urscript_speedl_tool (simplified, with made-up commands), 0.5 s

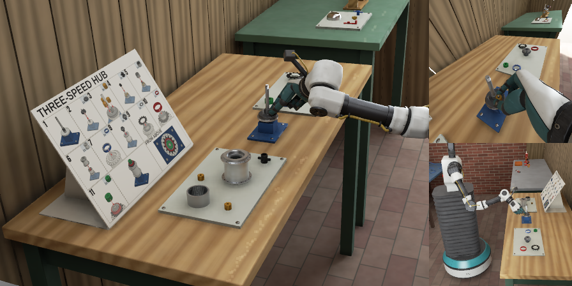R 122 661 1503, -66 74 13, 20 1 98, 2, tips 15 34 124, 16 57 126, 7 45 63, -10 42 56, -22 42 51. Base. Camera 735, -3 45 89, 100 6 0

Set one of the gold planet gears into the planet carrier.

speedl(in_tool([0.002, 0.000, -0.001, 0.00, 0.00, 0.00]), a=5)
rq_move(211)
set_thumb([-0.002, -0.027, 0.004])
set_index([-0.004, 0.030, 0.002])
set_middle([0.000, 0.002, 0.008])
set_ring([0.002, -0.006, 0.006])
set_little([0.001, -0.006, 0.006])
set_base([0.000, 0.000, 0.000])
